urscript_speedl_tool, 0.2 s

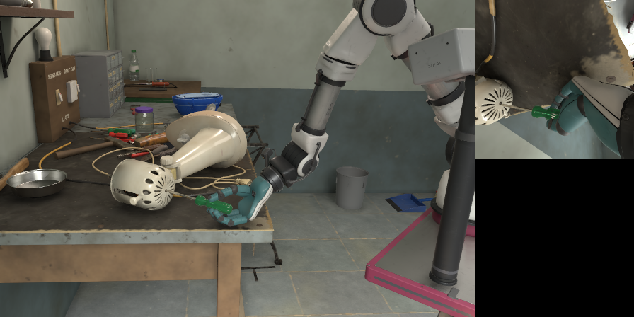R -45 404 912, -93 -6 -37, -6 100 -2, 13, tips 15 31 124, 21 62 125, 4 57 125, -12 54 121. Camera 457, 1 30 95, 100 -3 0

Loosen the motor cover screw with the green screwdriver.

speedl(in_tool([0.001, 0.004, -0.009, 0.00, 0.00, 0.00]), a=5)
rq_move(255)
set_thumb([0.000, 0.000, 0.000])
set_index([0.000, 0.000, 0.000])
set_middle([0.000, 0.000, 0.000])
set_ring([0.000, 0.000, 0.000])
